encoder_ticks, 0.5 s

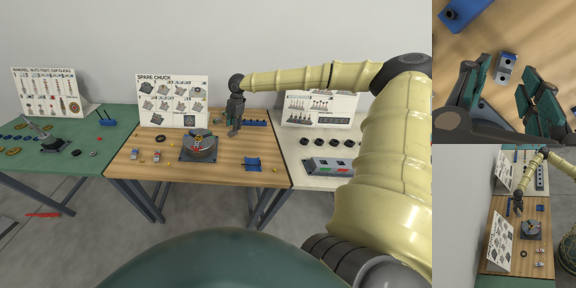R joints 119 51 56 106 -76 -75 121, 727 -283 928, 0 -1 -100, -95 -30 0, 47. Torso joints 574. Base. Head -15 45. Camera 129 -22 1425, 68 -18 -71, -26 -97 0
3405,2624,2681,3256,1188,1195,3424,47,574,0,0,2048,1878,2560

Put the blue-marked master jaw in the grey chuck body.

3397,2624,2673,3260,1179,1209,3417,36,574,0,0,2048,1879,2559
